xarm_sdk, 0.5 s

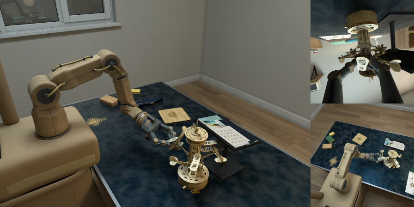R 410 -209 881, 27 -92 -28, 96 25 10, 11, tips 0 -16 122, 10 5 123, -10 14 122. Camera -6 -786 1399, 47 76 -46, 85 -53 -1
arm.set_servo_cartesian([410.1, -209.0, 880.6, 160.8, 73.0, 86.1])
arm.set_gripper_position(90)
arm.move_thumb(0.0, -16.1, 121.8)
arm.move_index(9.7, 4.9, 122.6)
arm.move_middle(-9.7, 14.3, 122.4)

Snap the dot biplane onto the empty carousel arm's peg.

arm.set_servo_cartesian([411.9, -212.0, 881.1, 168.4, 73.2, 92.5])
arm.set_gripper_position(0)
arm.move_thumb(0.0, -11.7, 120.4)
arm.move_index(9.7, 2.3, 122.2)
arm.move_middle(-9.7, 8.7, 120.6)
